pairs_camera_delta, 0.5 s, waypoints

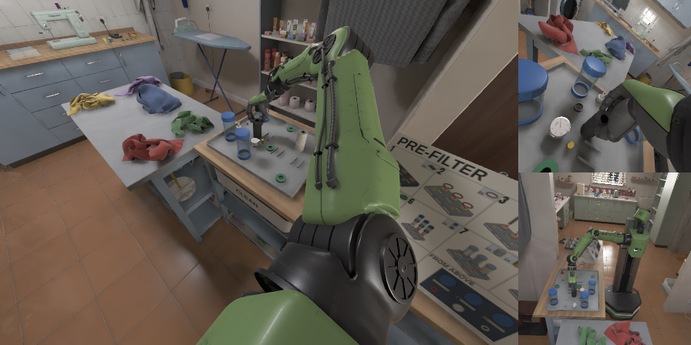R -8 -230 766, 0 66 75, -82 -42 38, 30, tips 16 25 124, 24 70 125, 6 70 125, -10 40 61. Base. Head -49 48. Camera 514, 0 -66 -75

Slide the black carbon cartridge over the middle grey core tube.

position x=-8 y=-20 z=-29 rotation rx=+0.0 ry=-4.2 rz=-4.8 grip=-15 thumb thumb_x=+1 thumb_y=+18 thumb_z=-5 index index_x=-1 index_y=-10 index_z=-2 middle middle_x=+0 middle_y=-10 middle_z=-3 ring ring_x=+0 ring_y=+1 ring_z=-4 | base forward=+0 left=+0 turn_left=+0.0 | head pan=+0.1 tilt=+0.0
